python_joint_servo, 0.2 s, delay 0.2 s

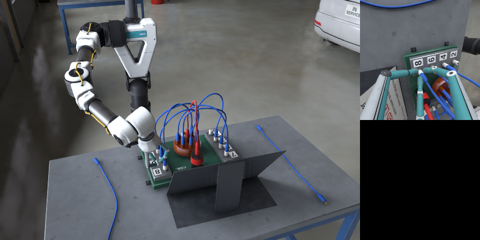R joints 79 15 -88 45 -78 93 63, 598 -12 130, -32 19 -93, -77 52 38, 15, tips 0 -12 197, 13 8 199, -12 8 199. Torso joints 437. Base. Camera 1531 -144 935, -82 20 -54, 25 97 -1
arm.servo_j([1.384, 0.260, -1.530, 0.778, -1.366, 1.621, 1.095])
arm.gripper.move(0.015)
arm.move_thumb(0.000, -0.012, 0.197)
arm.move_index(0.013, 0.008, 0.199)
arm.move_middle(-0.012, 0.008, 0.199)
torso.move(0.437)
base.move(0.000, 0.000, 0.000)

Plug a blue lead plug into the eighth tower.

arm.servo_j([1.334, 0.516, -1.541, 1.098, -1.387, 1.600, 1.163])
arm.gripper.move(0.024)
arm.move_thumb(0.000, -0.018, 0.199)
arm.move_index(0.015, 0.009, 0.199)
arm.move_middle(-0.015, 0.009, 0.200)
